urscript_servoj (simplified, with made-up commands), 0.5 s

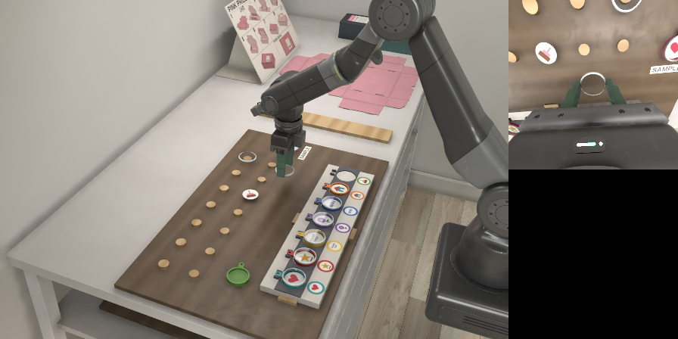R joints 9 48 80 0 52 -8, 583 -151 70, 0 0 -100, -2 -100 0, 48. Torso joints 447. Base. Camera 223 1006 886, 30 -77 -56, -93 -37 2
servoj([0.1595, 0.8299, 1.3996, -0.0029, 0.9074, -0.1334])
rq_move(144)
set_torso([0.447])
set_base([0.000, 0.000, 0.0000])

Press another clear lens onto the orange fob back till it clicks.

servoj([0.2212, 0.6726, 1.7573, -0.0023, 0.7088, -0.1952])
rq_move(168)
